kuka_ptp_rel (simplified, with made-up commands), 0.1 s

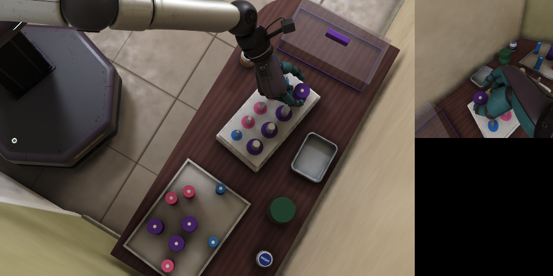R joints -37 76 23 52 83 -50 -14, 672 487 134, 50 49 -72, 71 -71 0, 29, tips 15 17 124, 15 77 125, 6 44 73, -10 40 65, -22 40 57. Torso joints 788. Base. Camera 785 86 1463, -13 12 -98, 67 75 0

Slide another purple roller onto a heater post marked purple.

PTP_REL {A1 1.72, A2 -2.11, A3 -0.96, A4 4.78, A5 -1.98, A6 0.90, A7 3.48}
GRIP(30.1)
